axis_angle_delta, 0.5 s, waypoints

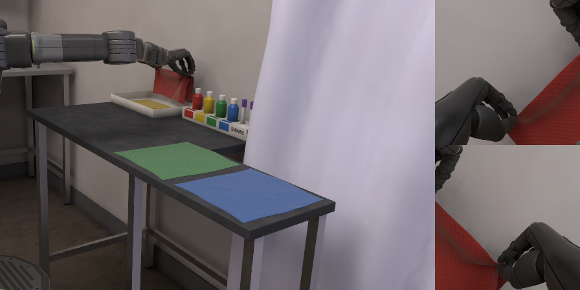R 798 -89 153, 67 0 -74, 73 21 66, 0, tips 15 36 124, 22 49 125, 4 50 125, -13 47 122, -27 49 109. L 796 98 151, 67 0 -74, -73 21 -65, 0, tips 15 -41 123, 22 -53 126, 4 -55 124, -13 -48 122, -28 -49 109. Base. Camera -402 -1633 445, 64 71 -28, 76 -65 7

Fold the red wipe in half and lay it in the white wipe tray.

right position: -0.8 0.0 -2.5; thumb: 0.2 1.5 -0.5; index: -0.2 -0.8 -0.3; middle: 0.0 -0.3 -0.2; ring: 0.0 0.1 0.0; little: 0.0 0.0 0.0
left position: -0.7 0.0 -2.3; gripper: 0.0; thumb: 0.1 -1.2 -0.5; index: -0.2 1.2 -0.4; middle: 0.0 0.2 -0.1; ring: 0.0 -0.1 0.0; little: 0.0 0.0 0.0
base: 0.0 0.0 0.0
